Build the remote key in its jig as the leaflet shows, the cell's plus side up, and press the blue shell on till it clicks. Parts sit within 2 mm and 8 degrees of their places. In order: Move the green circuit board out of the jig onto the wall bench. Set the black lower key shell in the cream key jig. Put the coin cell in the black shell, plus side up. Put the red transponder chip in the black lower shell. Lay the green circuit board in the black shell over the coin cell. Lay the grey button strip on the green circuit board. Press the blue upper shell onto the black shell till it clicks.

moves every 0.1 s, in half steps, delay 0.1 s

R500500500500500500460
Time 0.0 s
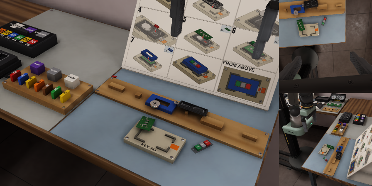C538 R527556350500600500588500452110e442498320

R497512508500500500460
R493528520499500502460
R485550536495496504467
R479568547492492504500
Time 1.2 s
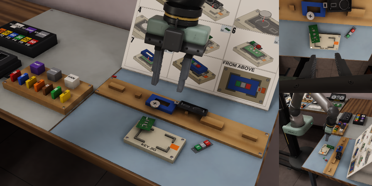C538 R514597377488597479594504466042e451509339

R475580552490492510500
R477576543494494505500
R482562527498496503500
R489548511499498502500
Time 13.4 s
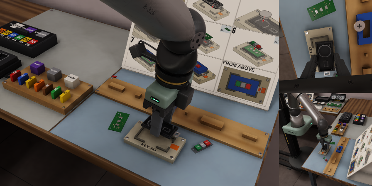C538 R513620371492600504552501585038e460510322

R494522495
R498514499
R500508500500500500500
R500502500
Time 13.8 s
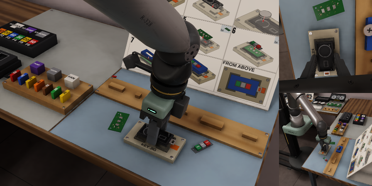C538 R511624370491600504549500587038e461511320

hold
hold
R500504500
R500506500
R500506500
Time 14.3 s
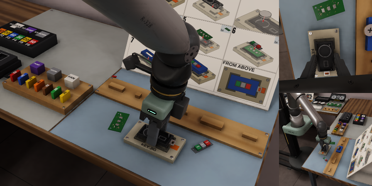C538 R511624369492600505549500587038e461511321

R500506500
R500506500
R500506500
hold
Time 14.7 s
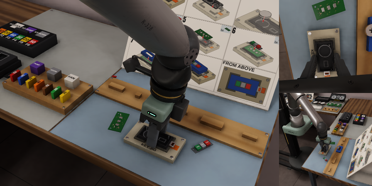C538 R511626370492600505549500587038e462512321

hold
hold
R500500500500498500510
R500500500500498500507
R500500500500500500500
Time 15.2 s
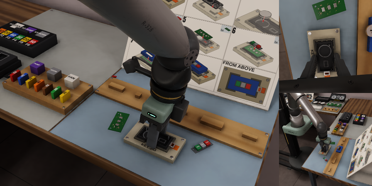C538 R511626370492600504548500588038e462512321

hold
hold
hold
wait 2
R500492500
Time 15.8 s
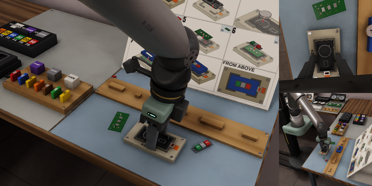C538 R511626370492600504549500587045e462512321

R500480503
R503468520500500497500
R503460542498500496500
R501462571496500495500
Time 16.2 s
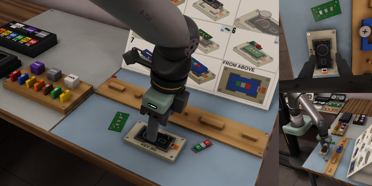C538 R512621372493600504548500587045e460510321

R502468590495500491490
R499478593495500491500
R498488582496500492500
R501506554
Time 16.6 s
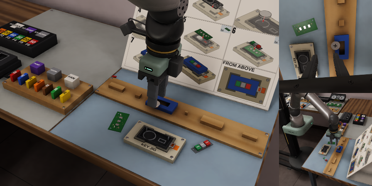C538 R511614391499600501548500587035e458512331

R500522530
R501522511
R500514503
R500506500
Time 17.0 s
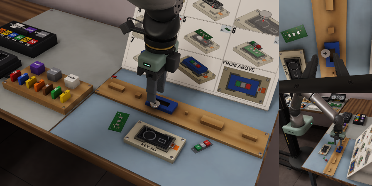C538 R512618397500600500548500587035e460516337

hold
hold
R500510500500496500500
R500520500500492500500
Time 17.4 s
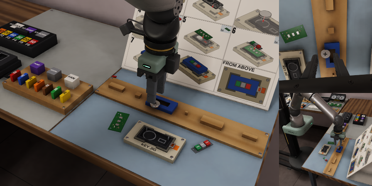C538 R512619397500600500548500588035e460516337

R501522498
R500518500
R500514500
R500510500
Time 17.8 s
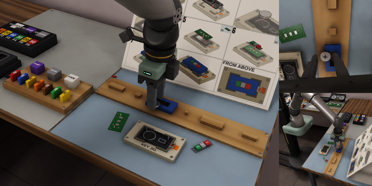C538 R512623397500600500545500589035e462518338

hold
hold
R500500500500500500485
hold
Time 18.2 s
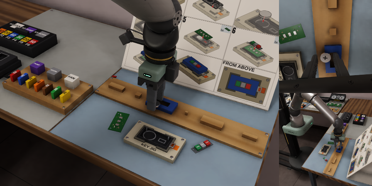C538 R512624397500600500545500589034e462518338

hold
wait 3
R500490500
R500482497
R497478478
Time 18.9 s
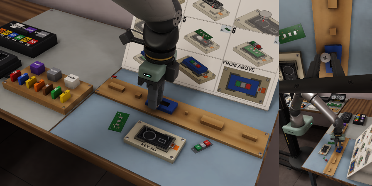C538 R512623397500600500545500589023e462518338

R493478454500502500500
R489482429500504500500
R486488413500504500500
R488496415
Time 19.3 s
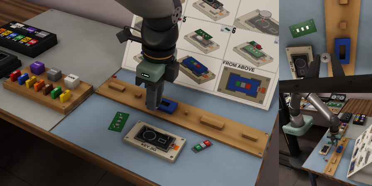C538 R510619388500600500547500588023e458512332

R488504430499502502500
R491516455
R497524478
R500522493
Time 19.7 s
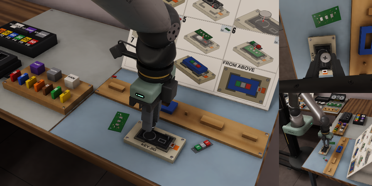C538 R508620373500600500548500588023e454507324

R500514497
R498506499
R500502500
hold
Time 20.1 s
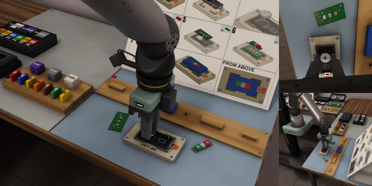C538 R508623371500600500548500588023e456508324

hold
R500502500
R499506502
R499506502
R502506501
hold
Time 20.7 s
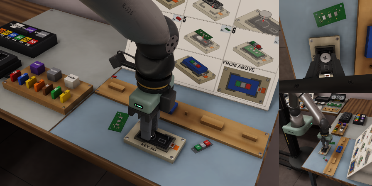C538 R507624372500600500548500588023e456508324

hold
hold
R498500499500502500510
R498500499500502500505
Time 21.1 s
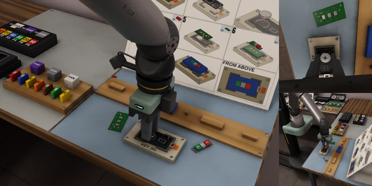C538 R508625372500600500548500588023e456508324

R500500500
hold
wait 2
R500492500
R499482504
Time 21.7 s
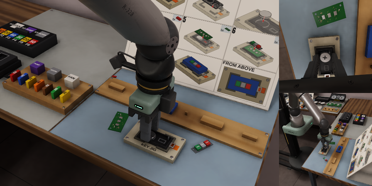C538 R508625372500600500549500587028e456508325

R492476524501506498500
R481478548500516500500
R470484575500540500500
R465490594500564500495
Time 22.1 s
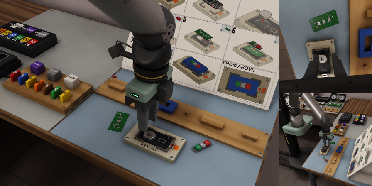C538 R505620377500600500554500584028e454507326

R460494601500574500500
R461494599500578500500
R463494600500580500500
R462494602500582500500
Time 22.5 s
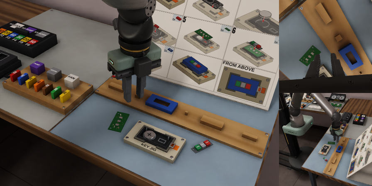C538 R497618398500600500589500545023e449509340

R460494601500582500500
R461496599500578500500
R466500590500562500500
R471506576500544500500
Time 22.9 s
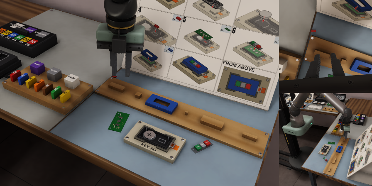C538 R489617421500600500599500485023e443515356

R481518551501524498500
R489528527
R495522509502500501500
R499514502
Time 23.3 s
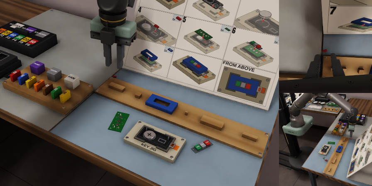C538 R484621433501600500594499465023e441521364

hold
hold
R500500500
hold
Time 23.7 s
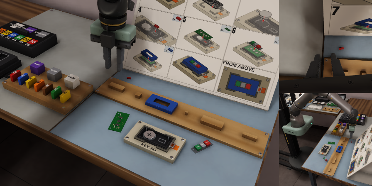C538 R484622433500600500594500465023e442522365

hold
R508492499500478500493
R517484498500454500500
R524484496500438500500
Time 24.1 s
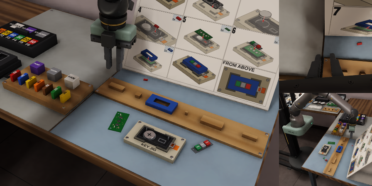C538 R485622433500600500596500472016e443522364

R525490497500428500500
R528494496500424500500
R525494497500424500500
R525496497500424500500
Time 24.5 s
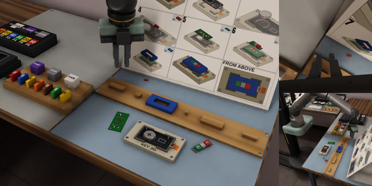C538 R490619432500600500597500523016e448523361

R525498497500424500500
R526498495500422500500
R527498498501422498500
R528502496500424500500
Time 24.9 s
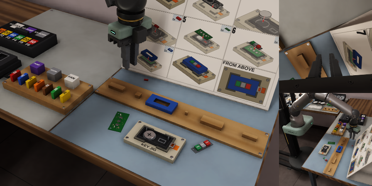C538 R496618431500600500568500574016e455526358

R528506496500430500500
R522516497500456500500
R514526498500482500500
R508522499
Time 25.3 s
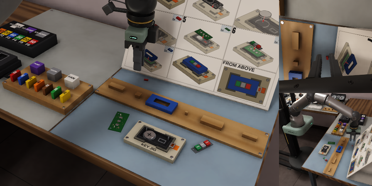C538 R502620430500600500526500597016e460530357

R504514498
R500508500
hold
hold
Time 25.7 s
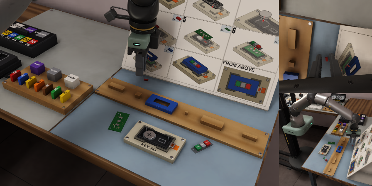C538 R503624430500600500524500597016e461532357

hold
R500498500500534500500
R503498500500566500500
R502498501500576500500
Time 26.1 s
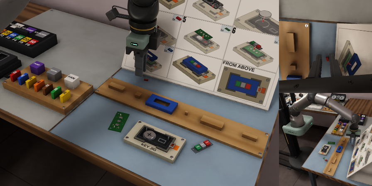C538 R503623430500600500541500591016e461531358

R502498501500578500500
R500498500500580500500
R500498500500580500500
R500500500500578500500
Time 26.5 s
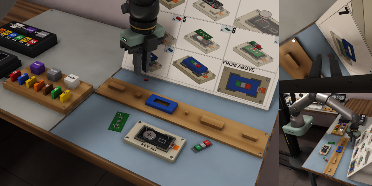C538 R503623430500600500585500552016e457530360

R503498500500578500500
R503498500500578500500
R502498501500580500500
R500500500500578500500
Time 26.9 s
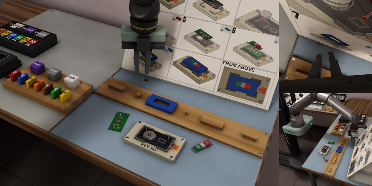C538 R504623430500600500600500495016e454530363

R501500498500578500500
R503498500500578500500
R502498501500580500500
R500500500500580500500
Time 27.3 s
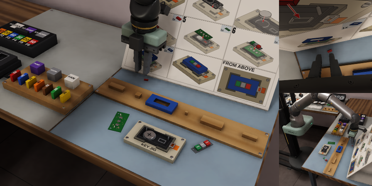C538 R504622430500600500579500439016e450530366

R500500500500578500500
R503498500500578500500
R503498500500580500500
R501500498500580500500
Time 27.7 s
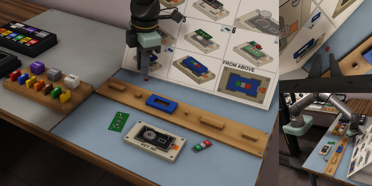C538 R504622430500600500530500405016e447530369

R500500500500578500500
R502498501500578500500
R503498500500574500500
R508500499500550500500
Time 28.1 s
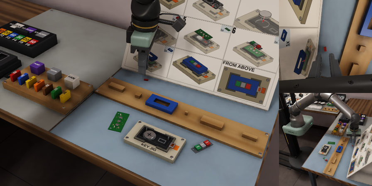C538 R504622430500600500471500404016e444531371

R511502499500522500500
R508508499
R504510498
hold
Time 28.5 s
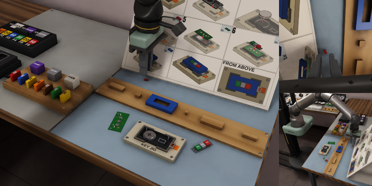C538 R506623430500600500455500411016e444532373

hold
hold
R499510502
R499522502
R500524500
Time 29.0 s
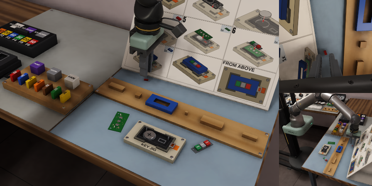C538 R506624430500600500455500410016e444533373

R500520500
R500514500
R500508500
hold
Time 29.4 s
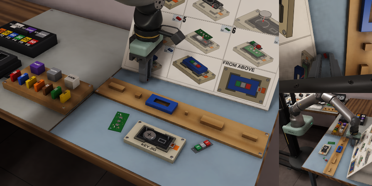C538 R506629430500600500455500410016e445535374

hold
R500500500500500500497
hold
R500500500500500500497
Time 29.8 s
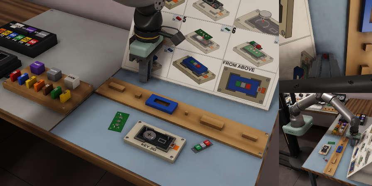C538 R506629430500600500455500410013e445535374

hold
R500500500500500500497
hold
R500500500500500500497
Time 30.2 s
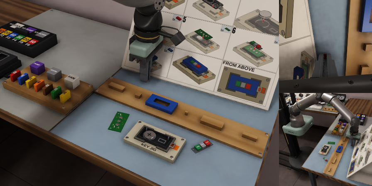C538 R506629430500600500455500410006e445535374

hold
hold
R500500500500500500508
hold
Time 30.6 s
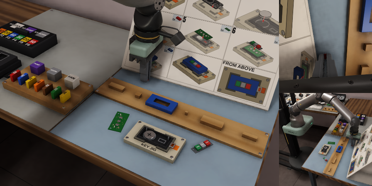C538 R506629430500600500455500410005e445535374

hold
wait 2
R500492500500500500490
R500480497
R501464486
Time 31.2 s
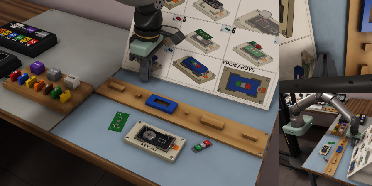C538 R506628430500600500455500410005e445534374

R504454468
R509462436500502500500
R511478407
R513490394499502502500
